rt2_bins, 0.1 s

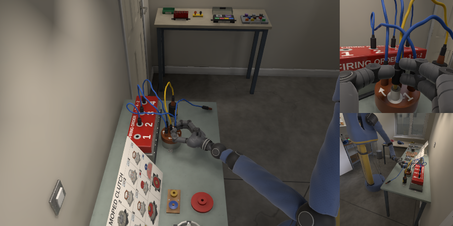R 225 -887 138, -4 -100 -1, -100 4 2, 6, tips 0 -14 158, 15 13 161, -15 16 162. Base. Camera 1105 -270 1193, -60 -44 -66, -59 81 -1

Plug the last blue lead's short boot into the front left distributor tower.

0 128 128 126 128 128 128 255 128 128 128 128 128 128 128 128 128 128 128 128
